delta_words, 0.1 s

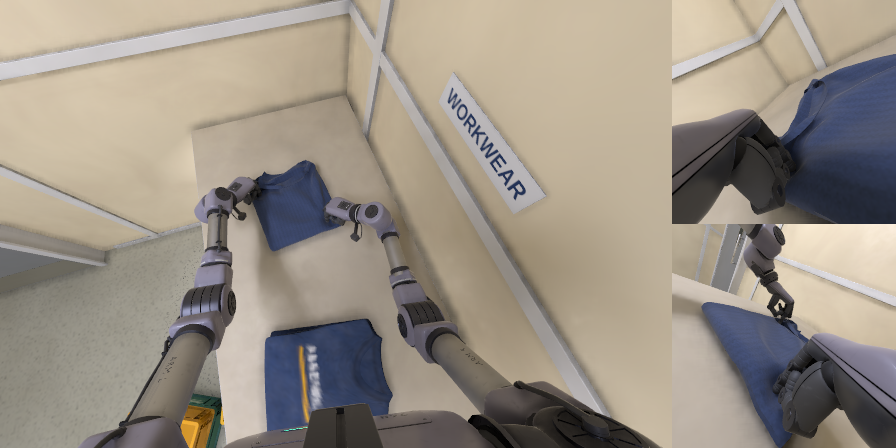R -28 783 324, -32 95 4, -79 -29 54, 0, tips 21 45 80, 20 46 124, 5 43 75, -11 40 66, -27 38 60. L -306 782 433, 17 95 27, -35 31 -89, 0, tips 21 -44 80, 20 -44 123, 5 -44 74, -11 -40 66, -27 -38 60. Base. Camera 802, 0 93 36, 100 0 0

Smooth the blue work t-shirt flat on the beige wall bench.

R down 1 away 3i500501500m500499501r500500500l500500500 L left 6 down 1 near 11 tipaway 0t501500500i500503498m500500500r500500501l500500500
